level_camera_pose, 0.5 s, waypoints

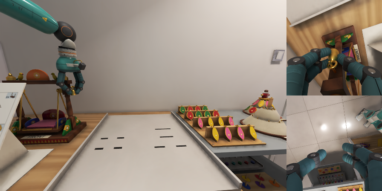R 467 -43 -207, 0 100 2, -100 0 9, 29, tips 0 -24 145, 12 23 146, -12 23 147. L -327 67 436, -10 99 10, -34 6 -94, 8, tips 0 13 145, 12 -14 146, -12 -11 145. Base. Head 46 11. Camera 284, 0 20 98, 100 0 0
R617489198500600502400500509029t500500500i500500500m500500500 L418517359490599510466506406008t500500500i500500500m500500500 B500500500 E500500

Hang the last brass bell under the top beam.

R617489198500600502400500509030 L418517359490599510466506406018t500505500i500495500m500495500 E499500
